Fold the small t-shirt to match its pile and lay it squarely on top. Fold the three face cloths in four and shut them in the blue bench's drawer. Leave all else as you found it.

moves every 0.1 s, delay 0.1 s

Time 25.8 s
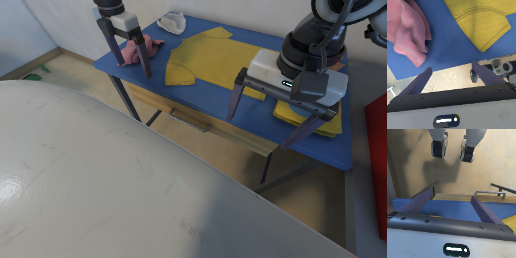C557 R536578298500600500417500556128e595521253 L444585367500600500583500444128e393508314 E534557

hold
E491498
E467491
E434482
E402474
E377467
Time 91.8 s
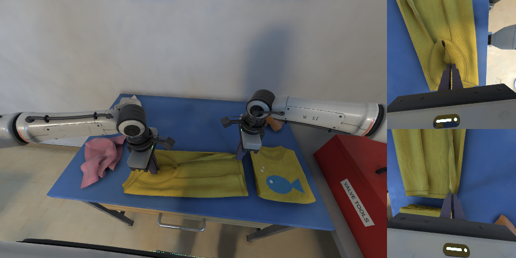C548 R542631327500600500510500599005e600545283 L461631312500600500490500401005e390553291 E506549

R500501496 L500501496
R500500495 L499500496
R499500495 L499500495
R499500494 L499500493
R499500493 L499500492
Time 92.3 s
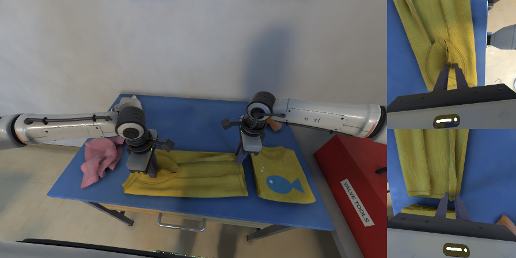C548 R542631325500600500510500599020e601545283 L461631310500600500490500401020e389554290 E506549

R499501492 L499500491
R499501491 L499500491
R499501491 L499500491
R500500492 L499500490
R499500492 L499500491
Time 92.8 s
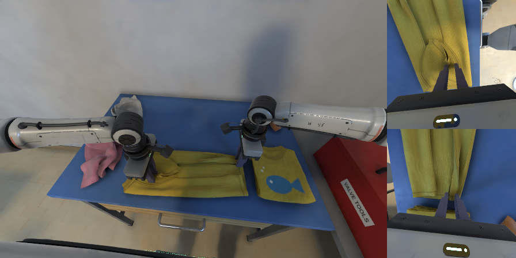C548 R542631321500600500510500599020e603545281 L460631306500600500489500401020e388554289 E506549

R499501491 L499500491
R499501491 L499500491
R499501492 L499499490
R499500492 L499499490
R500500491e502496499 L499499491
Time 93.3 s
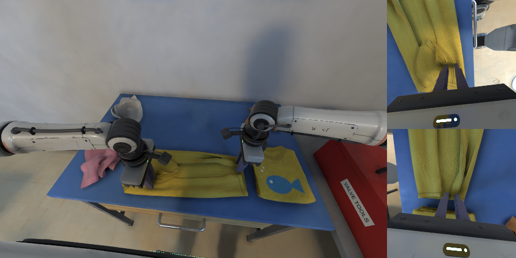C548 R541632316500600500510500599020e604546280 L460631301500600500490500401020e386554288 E506549

R500495492 L499495493
R499490494 L500490494
R499486496 L500487496
R500485498 L500485497
R500486499 L500485499
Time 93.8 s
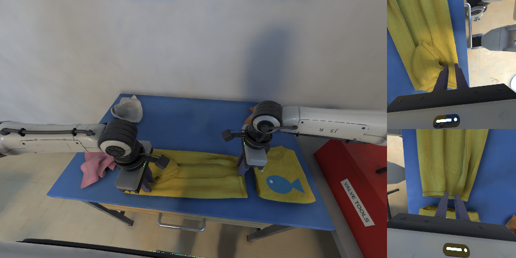C548 R541628313500600500510500599020e606543279 L460627297500600500489500401020e385553287 E506549

R500488500 L500488499
R500493500 L500494500
L500498500
R500500500
hold
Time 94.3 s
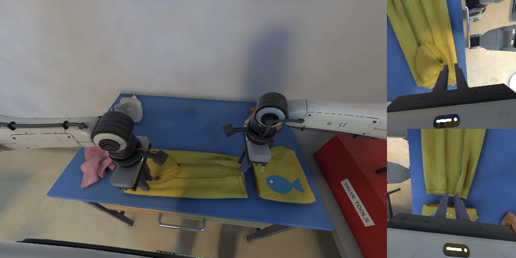C548 R541623312500600500510500599020e606540279 L459622296500600500489500401020e385551288 E506549

R497500502500500500494 L499500502
R485500509 L492502509
R473501518500500500489 L485504517
R466502522 L482505521
R465502522500500501492 L481504522
R468502520 L482504521
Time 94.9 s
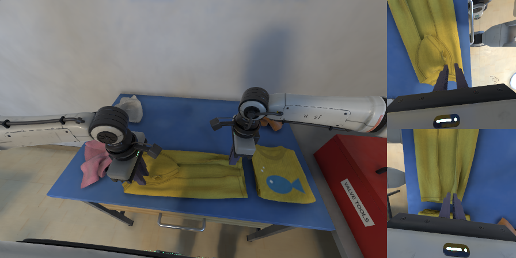C548 R531623319501600500510500599007e597542286 L454623302500600500490500401020e382550284 E506549

R473503518 L483505520e492494493
R480505513501500500500 L487509515
R486508509 L492512510
R491510505 L495514506
R494511503 L496514506
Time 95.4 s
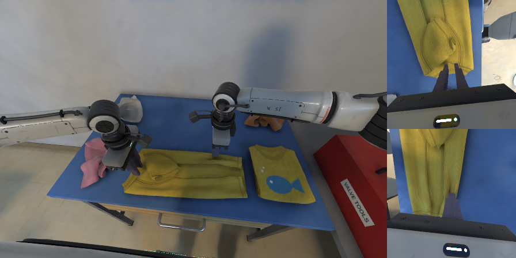C548 R518626327500600499511501599000e583544292 L447628311500600500490500401020e379549281 E506549

R498510501 L495515507
R500509498 L496514506
R504507495 L497508504
R508504492
R510502490
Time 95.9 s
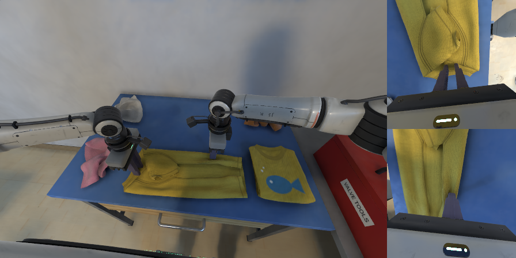C548 R517631327500600500511500599000e582547292 L445634314500600500489500401020e379551281 E506549

R512502488
R513501488
R513501489
R514500490
R514500491
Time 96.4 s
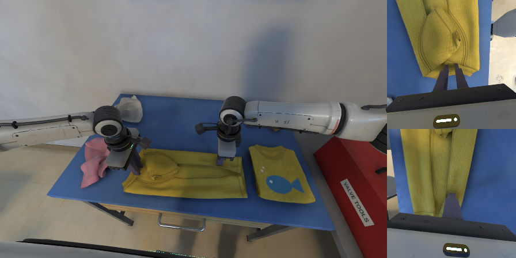C548 R523632321500600500511500599000e589547289 L444634315500600500489500401020e379551281 E506549

R514500492
R514501493
R514501493
R514500493
R514500493
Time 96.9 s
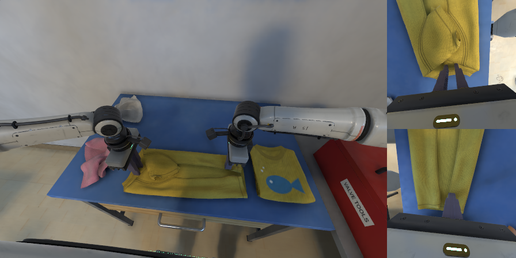C548 R531632316500600500511500599000e597546285 L444634315500600500489500401020e379551281 E506549

R514500494
R513501494
R511500494
R509500495
R506500496
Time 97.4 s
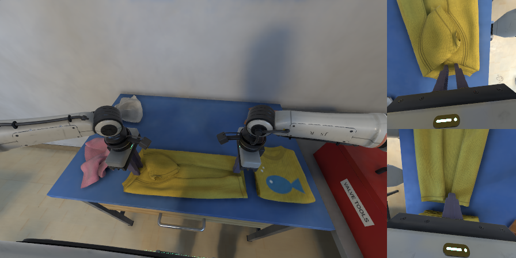C548 R538632313500600500511500599000e604546281 L444634315500600500489500401020e379551281 E506549

R503501498
hold
hold
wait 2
R500502500
R499504499
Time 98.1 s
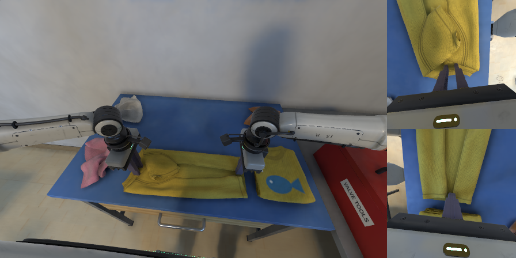C548 R540632312500600500511500599000e605546279 L444634315500600500489500401020e379551281 E506549

R499506499
R499506500e498499502
R499504505500498500500 L499502499500498500500
R498503510500496500500 L498502499500496500500
R498503514500495500500 L498502498500495501500
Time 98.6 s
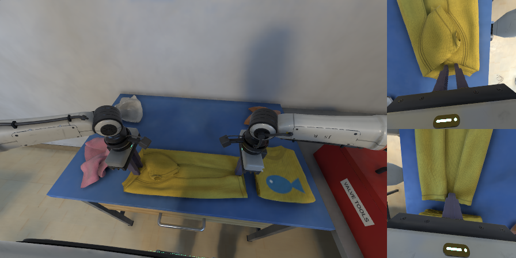C548 R540633312500600500509500600000e604545280 L444634315500600500490500400020e379551281 E506549

R499503516500495499500 L499502497500494501500
R500503517500495499500 L499502497500494500500
R500503518500494499500 L500502497500494500500
R500503518500494498500 L501502497500494500500
R499503519500494498500 L501502497500494500500
